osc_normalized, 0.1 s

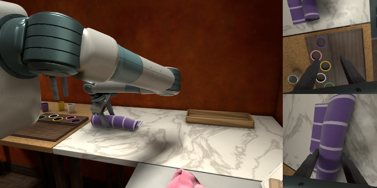R 594 -60 37, 50 -1 -87, -87 0 -50, 63. L 544 191 173, 0 0 -100, -100 0 0, 60. Base. Camera -255 -530 422, 92 31 -25, 31 -95 -4

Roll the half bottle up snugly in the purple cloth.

[0.001, 0.000, 0.001, 0.004, 0.028, 0.000, 0.18, 0.000, 0.000, 0.000, 0.000, 0.000, 0.000, 0.06, 0.000, 0.000, 0.000]
